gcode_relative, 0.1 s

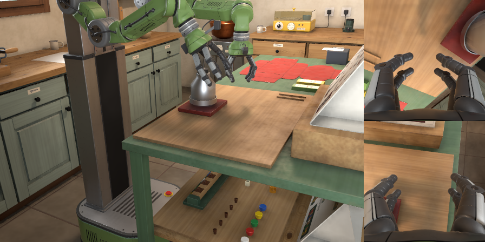R 558 -197 211, 56 10 -82, 17 -98 0, 110, tips 19 -63 146, 18 63 147, -18 63 147, -18 -63 147. L 511 124 112, 0 0 -100, -86 -51 0, 46, tips 19 31 146, 18 -31 146, -18 -32 146, -18 31 146. Base. Camera 974 -1160 481, -46 80 -38, 87 49 -3

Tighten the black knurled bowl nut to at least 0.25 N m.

M2
